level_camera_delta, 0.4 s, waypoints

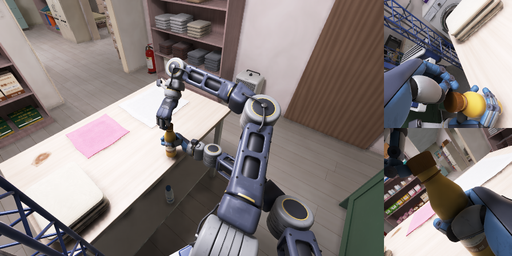R -123 580 525, -98 5 -17, -17 1 98, 8, tips 16 29 102, 17 51 102, 4 48 101, -10 50 99. L -106 489 527, -1 100 -1, 42 2 91, 0, tips 14 -55 93, 20 -42 101, 4 -46 101, -8 -35 47. Camera 1396, 0 69 73, 100 0 0

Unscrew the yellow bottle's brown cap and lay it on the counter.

R500500500500500500492t500530486i500485495m500499499r500496498 L501499500500500500500t503487491i496512495m500512494r500499500
